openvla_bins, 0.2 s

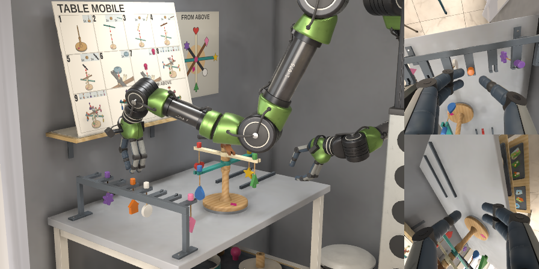R 320 120 1878, -57 61 55, 39 79 -47, 37, tips 0 -28 145, 12 27 147, -12 26 147. L -207 94 1644, 0 98 22, -60 -18 78, 26, tips 0 22 145, 12 -21 146, -12 -21 146. Base. Camera 1405, 0 -98 -22

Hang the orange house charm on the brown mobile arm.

128 128 128 128 128 128 75 128 128 128 128 128 128 128 128 128 128 128 129 128 128 128 53 128 128 128 128 128 128 128 128 128 128 128 128
